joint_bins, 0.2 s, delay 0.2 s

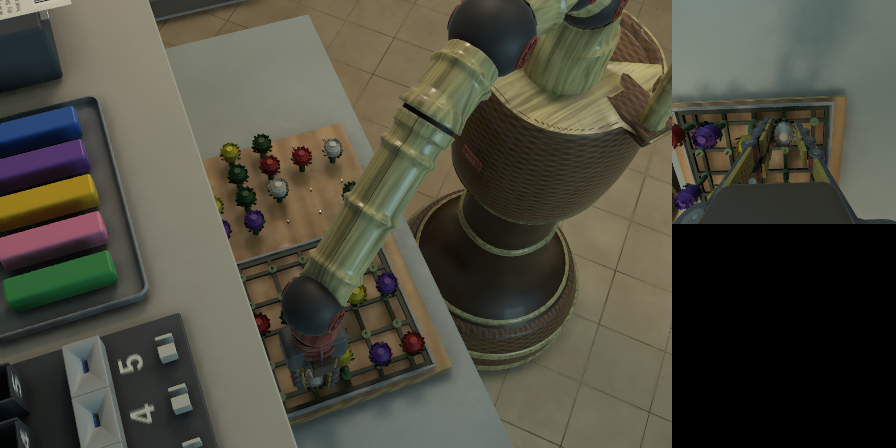R joints -21 48 19 59 0 54 -58, 733 272 84, 0 0 -100, 98 -18 0, 33. Torso joints 260. Camera 941 637 1272, -28 -43 -86, -86 51 2

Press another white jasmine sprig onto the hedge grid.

128 128 128 128 128 128 128 48 128
